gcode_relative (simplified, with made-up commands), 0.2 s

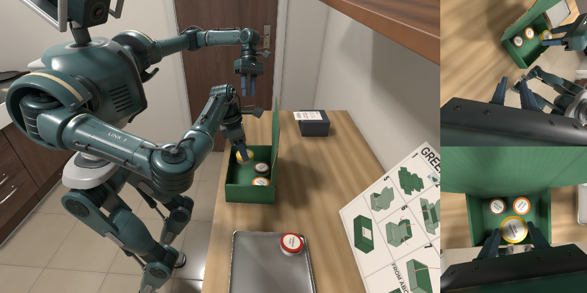R 460 15 919, 28 4 -96, 19 -98 1, 56. L 456 267 1013, 2 -48 -88, -74 -59 31, 26. Base. Camera 522 -664 1417, -17 80 -57, 98 16 -6

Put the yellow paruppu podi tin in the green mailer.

T1 G91 G1 X-5.0 Y36.7 Z-26.0 A-0.2 B0.0 C2.1 S50.2
